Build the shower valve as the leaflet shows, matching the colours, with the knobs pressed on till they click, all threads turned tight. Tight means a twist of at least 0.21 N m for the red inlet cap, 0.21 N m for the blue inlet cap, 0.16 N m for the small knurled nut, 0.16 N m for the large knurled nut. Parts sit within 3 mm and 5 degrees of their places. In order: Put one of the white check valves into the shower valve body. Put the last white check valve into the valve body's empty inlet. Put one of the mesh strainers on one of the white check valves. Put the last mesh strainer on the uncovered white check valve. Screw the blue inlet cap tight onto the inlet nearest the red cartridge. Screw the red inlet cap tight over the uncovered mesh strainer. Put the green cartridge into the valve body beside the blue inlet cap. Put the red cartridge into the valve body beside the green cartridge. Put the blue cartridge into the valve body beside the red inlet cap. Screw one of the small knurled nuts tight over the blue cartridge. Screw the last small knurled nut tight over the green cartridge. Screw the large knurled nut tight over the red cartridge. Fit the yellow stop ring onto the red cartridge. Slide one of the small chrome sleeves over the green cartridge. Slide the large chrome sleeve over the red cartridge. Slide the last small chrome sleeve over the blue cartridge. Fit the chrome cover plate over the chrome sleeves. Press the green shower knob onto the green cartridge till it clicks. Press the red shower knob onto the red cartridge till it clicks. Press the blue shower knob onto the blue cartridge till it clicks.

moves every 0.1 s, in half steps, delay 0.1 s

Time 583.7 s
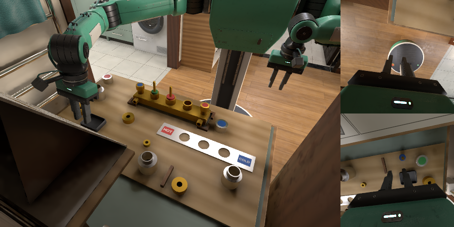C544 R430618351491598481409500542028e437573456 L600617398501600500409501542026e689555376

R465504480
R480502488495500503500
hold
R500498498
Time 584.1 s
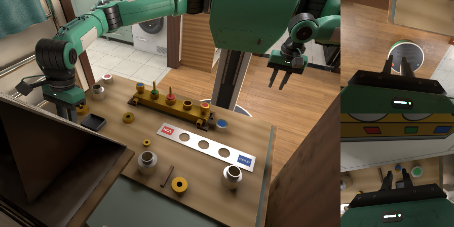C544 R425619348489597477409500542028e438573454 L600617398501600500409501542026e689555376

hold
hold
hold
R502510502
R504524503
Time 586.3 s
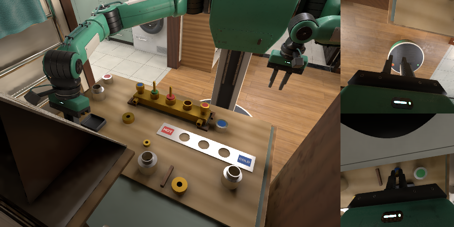C544 R428624349489597477409500542009e437576457 L600617398501600500409501542026e689555376

R598472541e488490524
R612476546e491492519
R615480548e494496513
R615482548e497498508
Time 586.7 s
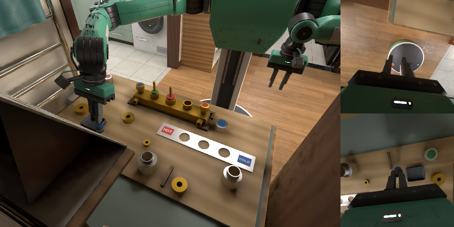C544 R450619357488597477409499542009e434574462 L600617398501600500409501542026e690555376

R615480548e500496498
R618478547500500500500
R616478546
R617480549
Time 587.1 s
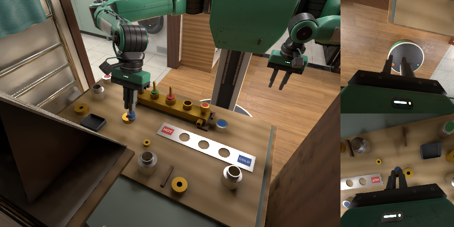C544 R475615368488596476409499542009e435574461 L600616398501600500409501542026e689555376

R617480549
R616480546
R606484543e525492452
R597488539
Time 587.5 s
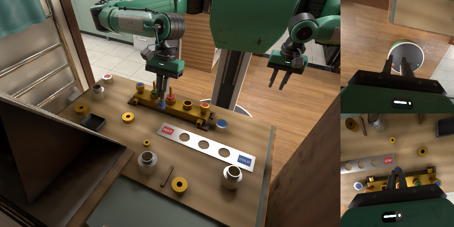C544 R500611378488596476409499543009e439573452 L600616398501600500409501542026e689555376

R579494534
R562502527
R541504519
R525502510
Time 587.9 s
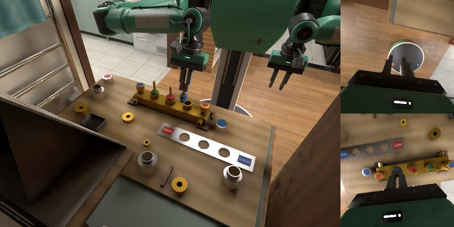C544 R516610384488596476409499543009e444573444 L600617398501600500409501542026e689555376

R511500506
hold
hold
hold
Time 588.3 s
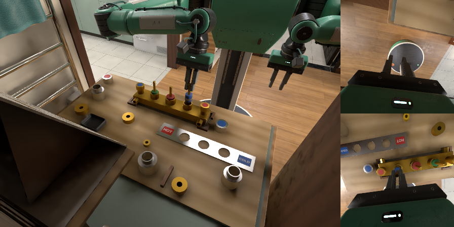C544 R518611385488596476409499542009e444573443 L600617398501600500409501542026e689555376

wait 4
R498504500
R498510498498500500500
R500510500
R500508500
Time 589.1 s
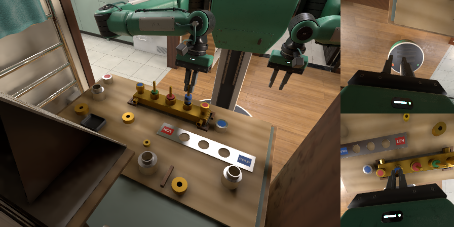C544 R518612384488596476409500542009e444575444 L600617398501600500409501542026e689555376

R500508502
R502506502
hold
hold
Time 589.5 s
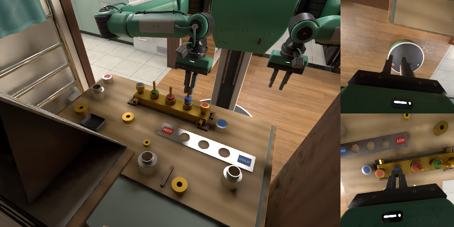C544 R518614384488596476409500542009e444575444 L600617398501600500409501542026e689555376

R500498502
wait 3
R502512502
R502522502
R500522500
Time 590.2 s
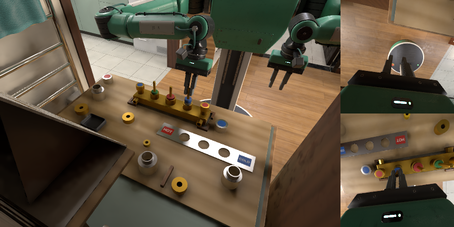C544 R518617384488596476409500542009e444577444 L600617398501600500409501542026e689555376

R500516500500500500514
hold
hold
hold
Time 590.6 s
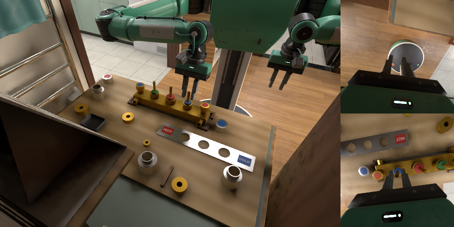C544 R518619384488596476409500543023e444578445 L600617398501600500409501542026e689555376

hold
hold
R500480502
R500460500
R500448488e506470487
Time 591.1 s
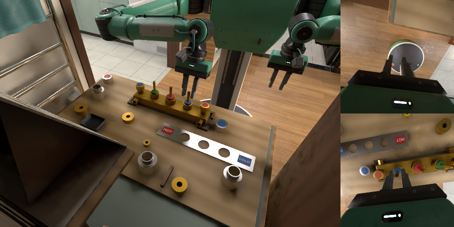C544 R517615384488596476409500542023e444576444 L600617398501600500409501542026e689555376

R497446469500498502536
R494470440502486500500
R493498413507472497500
R490522395509458497500
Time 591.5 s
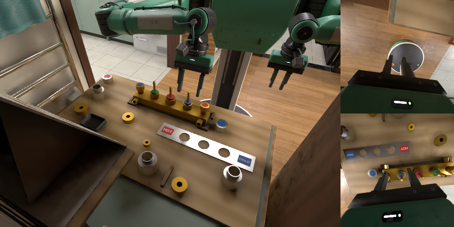C544 R516608371491597477405499532059e447572439 L600616398501600500409501542026e689555376

R488536384509448497500
R488544384509444497500e543510453
R490546385508444499500
R488546384508446501500
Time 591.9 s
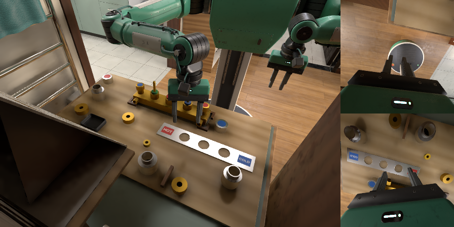C544 R513618345502599485400500491059e457575429 L600617398501600500409501542026e689555376

R487548386510444504500
R486546392509444506500
R488542403507444505500
R489534421507444507500
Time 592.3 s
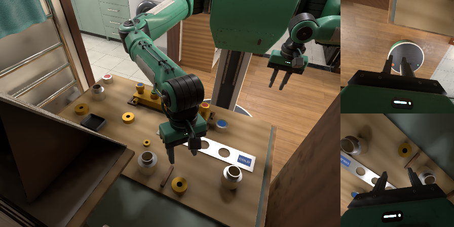C544 R511628321504600495413501451059e477577413 L600617398501600500409501542026e689555376

R490526439507448509500
R493516460503458507500
R496508479501470506500
R495504493
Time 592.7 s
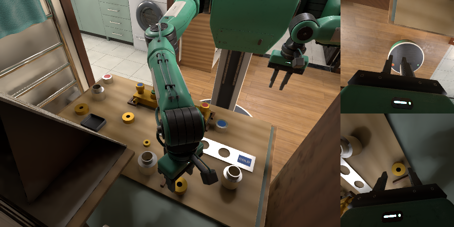C544 R509632311501600500433501426059e497575405 L601617398501600500409501542026e689555376

R498500500500496502500
R497500504
hold
hold
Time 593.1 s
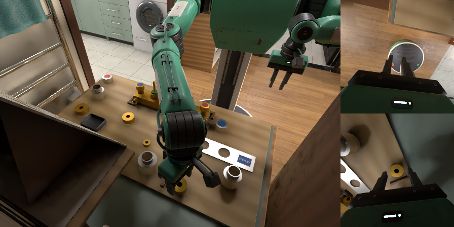C544 R509633311500600500435500424059e498575404 L600617398501600500409501542026e689555376

hold
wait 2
R499498508
hold
hold
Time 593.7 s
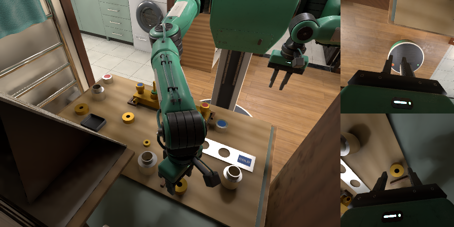C544 R509633311500600500434500424059e497575404 L600617398501600500409501542026e690555376

hold
hold
R499512506
R499524508
R499524508
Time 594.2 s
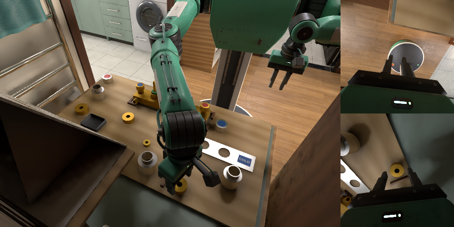C544 R509635311500600501434500424059e497577405 L601617398501600500409501542026e690555376

R499516504
R499508504
hold
hold
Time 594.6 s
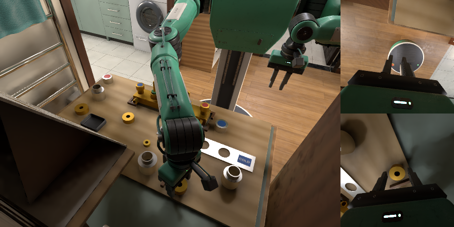C544 R509638312500600500435500424059e497578405 L600617398501600500409501542026e690555376

R499498504500500500478
hold
hold
R499498504
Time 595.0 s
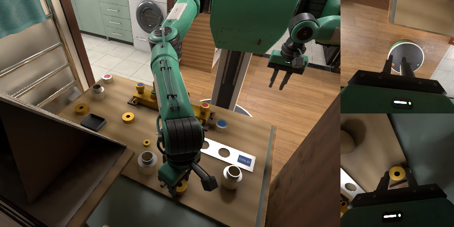C544 R509638312500600501435500424043e497578405 L600617398501600500409501542026e690555376

hold
R499498504500500500493
R499498504500500500504
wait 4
R500482510
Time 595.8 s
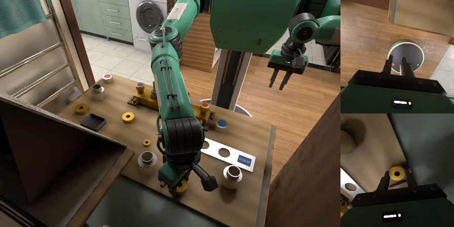C544 R509638312500600501435501424043e497578405 L600617398501600500409501542026e690555376

R501466518500496500500e474484508
R503454541500474500500e440480520
R509450566500450500500
R511452589500426500500
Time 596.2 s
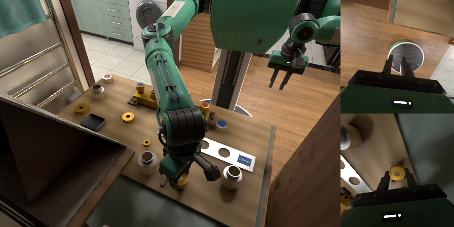C544 R509631317499600500446500416043e483575410 L601617398501600500409501542026e690555376

R512454604500406498500
R513456612502396498500e415490556
R513456612502394498500e428480550
R513454610502396500500
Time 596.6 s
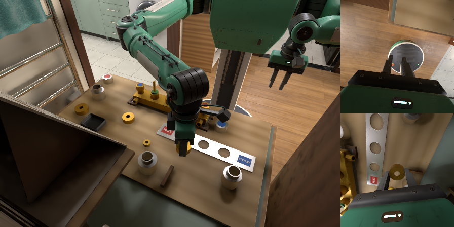C544 R512622340499600500514500401043e463572423 L600616398501600500409501542026e690555376

R515454610502396500500
R515454610502396500500
R514456608502394500500e458482543
R513462600502394500500e467484537
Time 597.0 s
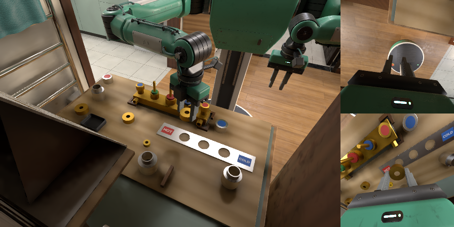C544 R515612364499600500581501441043e451568434 L600616398501600500409501542026e690555376

R511470589502396500500e470492535
R510488573502396500500e477500528
R507502556502398500500e487506518
R506508538502416500500e489506514
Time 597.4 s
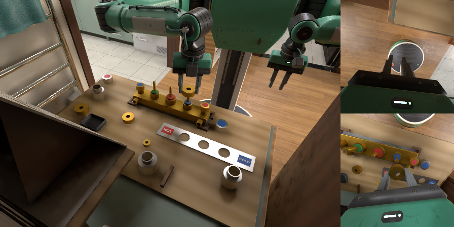C544 R517608381498600500599502517043e446568441 L600617398501600500409501542026e690555376

R504508521500442500500e495508507
R503504509500470500500
R501502504
hold
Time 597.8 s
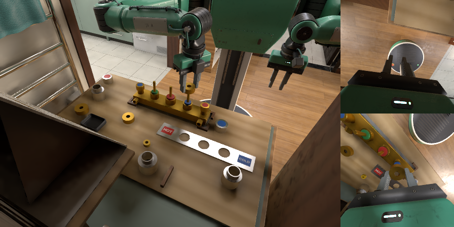C544 R518610385498600500585501552043e445569442 L600617398501600500409501542026e689555376

hold
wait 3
R502498500
R502498498
hold
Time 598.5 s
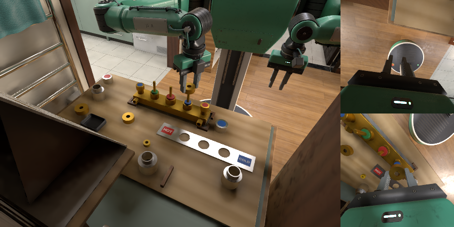C544 R518610385498600500586501552043e445569441 L600617398501600500409501542026e689555376

hold
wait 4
R500514502
R500532500
R500544500
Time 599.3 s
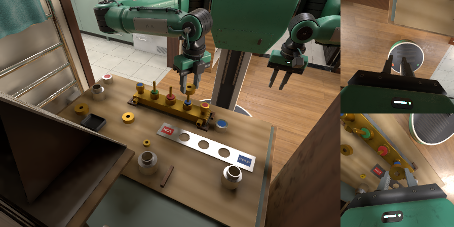C544 R518613385498600501586501552043e445571442 L600617398501600500409501542026e689555376

R502548502
R502536502498500500500
R500522502
R500512502
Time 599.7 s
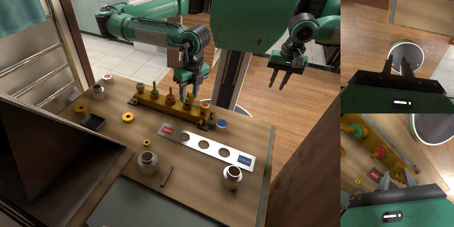C544 R518622385498600500586501552043e445575442 L600617398501600500409501542026e689555376

R502508502
R502506502
R500506502
hold
